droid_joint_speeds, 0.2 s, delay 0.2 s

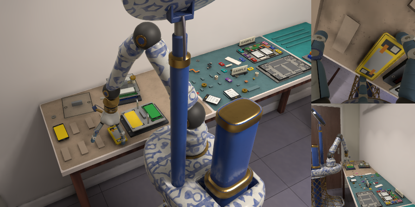R joints -21 26 11 128 10 20 116, 367 223 25, 2 17 -98, -8 -98 -17, 140, tips 0 -82 147, 66 38 146, -66 37 146. Torso joints 550. Base. Camera -598 571 1046, 65 -41 -64, -56 -83 -4

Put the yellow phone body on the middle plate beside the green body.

[0.02, -0.25, -0.01, -0.01, 0.01, 0.26, 0.00, 0.12, 0.000, 0.000, 0.000, 0.000, 0.000, 0.000, 0.000, 0.000, 0.000, 0.000, 0.000, 0.000, 0.00]
